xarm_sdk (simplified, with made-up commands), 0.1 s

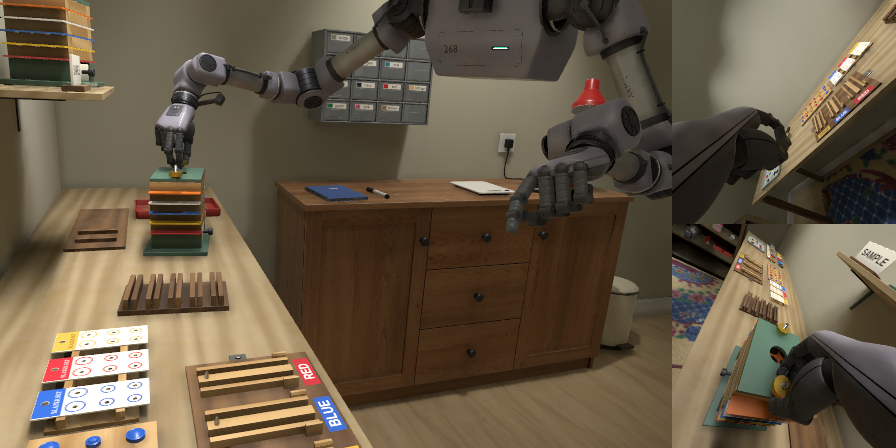R 496 -533 193, -1 -1 -100, 79 62 -2, 30, tips 15 24 125, 22 69 125, 5 69 125, -11 40 66, -27 38 59. L 472 387 220, 43 30 -85, -90 25 -36, 0, tips 32 -78 94, 26 -110 121, 5 -40 64, -11 -38 59, -27 -36 54. Base. Camera 1123 659 396, -68 -69 -26, -72 69 5
right.set_servo_cartesian([495.6, -532.6, 193.1, -179.0, 0.1, 128.1])
right.set_gripper_position(266)
right.move_thumb(15.4, 24.0, 124.6)
right.move_index(22.4, 69.0, 125.5)
right.move_middle(5.0, 68.9, 125.2)
right.move_ring(-11.3, 40.4, 65.8)
right.move_little(-27.1, 38.1, 59.0)
left.set_servo_cartesian([471.6, 387.3, 220.4, -157.2, 22.1, -96.8])
left.set_gripper_position(0)
left.move_thumb(32.4, -78.2, 94.0)
left.move_index(26.5, -110.1, 121.2)
left.move_middle(5.0, -40.1, 64.2)
left.move_ring(-11.2, -37.7, 58.9)
left.move_little(-26.8, -36.0, 54.4)
base.move(0.0, 0.0, 0.0)

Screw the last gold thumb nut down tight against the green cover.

right.set_servo_cartesian([495.5, -532.5, 194.2, -179.5, 0.2, 155.1])
right.set_gripper_position(182)
right.move_thumb(15.4, 30.0, 124.6)
right.move_index(21.4, 64.0, 125.5)
right.move_middle(5.0, 63.9, 125.2)
right.move_ring(-11.5, 40.4, 65.1)
right.move_little(-27.2, 38.0, 58.2)
left.set_servo_cartesian([471.7, 387.5, 220.5, -157.2, 22.1, -96.9])
left.move_thumb(32.3, -78.2, 94.0)
left.move_index(26.7, -109.6, 121.0)
left.move_middle(5.0, -39.9, 65.0)
left.move_ring(-10.8, -37.7, 58.9)
left.move_little(-26.9, -36.0, 54.3)
